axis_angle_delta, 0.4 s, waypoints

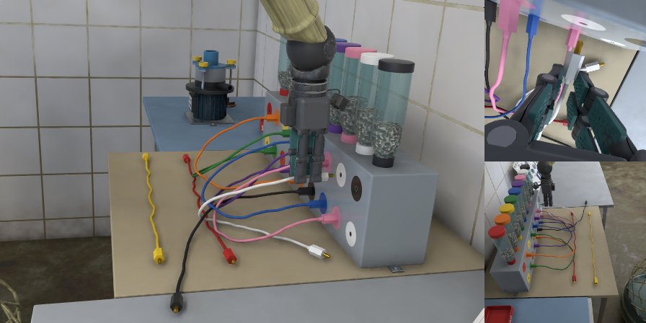R 790 -414 146, 5 0 -100, -10 -99 0, 17. Base. Camera 327 -1335 503, 32 89 -32, 94 -33 5

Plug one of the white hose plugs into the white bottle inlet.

position: 1.3 0.1 0.0; rotation: 0.19 0.98 0.01 1.6; gripper: 0.8
base: 0.0 0.0 0.0
